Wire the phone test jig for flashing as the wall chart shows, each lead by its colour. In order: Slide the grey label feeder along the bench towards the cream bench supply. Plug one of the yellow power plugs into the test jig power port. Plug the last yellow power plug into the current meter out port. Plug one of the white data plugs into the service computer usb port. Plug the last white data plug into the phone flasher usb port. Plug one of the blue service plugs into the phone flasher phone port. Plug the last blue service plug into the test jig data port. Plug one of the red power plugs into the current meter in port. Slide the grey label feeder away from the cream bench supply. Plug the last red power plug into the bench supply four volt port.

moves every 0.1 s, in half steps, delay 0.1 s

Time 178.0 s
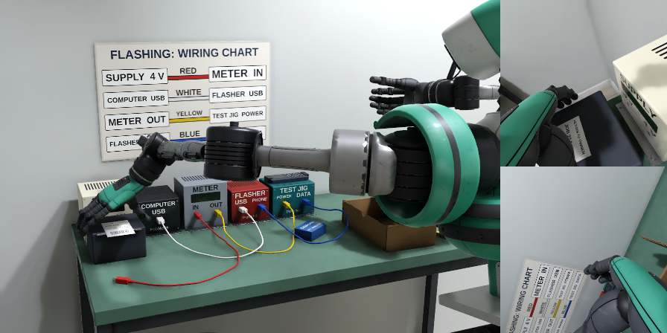C514 R573536588405489528522538590096t515488623i521606624m504606625r487607622l472604602e691540574 L421615564491597522592500538096t515528614i521379615m504378615r488378612l471382591e492554490

Lt499500500i500501500m500500501
Lt500500499i500498499m500499500
Lm500498499
Lt500499501i500501501m500503502r500504502l500501501
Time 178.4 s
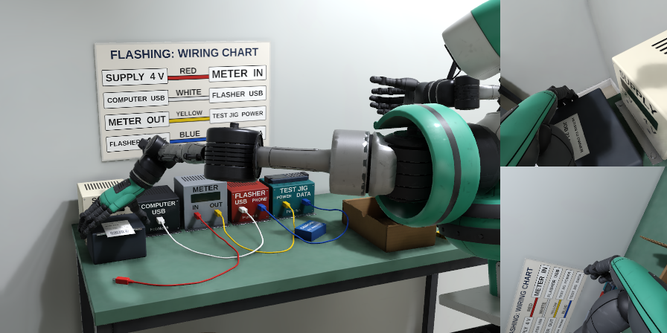C514 R573536588405489528522538590096t515488623i521606624m504606625r487607622l472604602e691540574 L421616564491597522592500538096t515525615i521380615m504379616r488378612l471382591e492554490

Lt500496503i500505504m500505504r500506504l501503503
Lm500505504
Li500506504m500505504r500505503l500503503
Lt500502499i500502501m500506503r500505503l500504504
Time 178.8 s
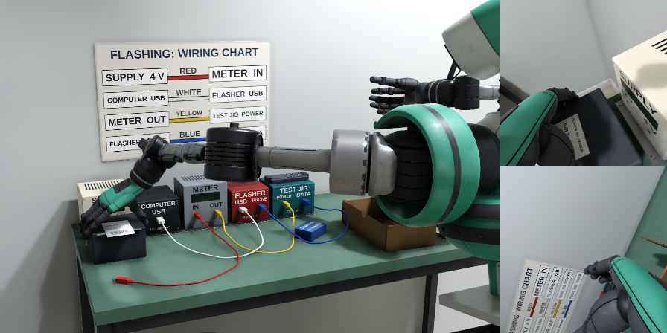C514 R573536588405489528522538590096t515488623i521606624m504606625r487607622l472604602e691540574 L421616564491597522592500538096t515523617i521383618m504383620r488383616l472385594e492554490

Lt500503498m500506503r500505503l500504504
Lm500506503r499499500l500500499
Lt500493503i500506503m500501500r499500500l499500500
Li500506503m500502500r500502501l500501500
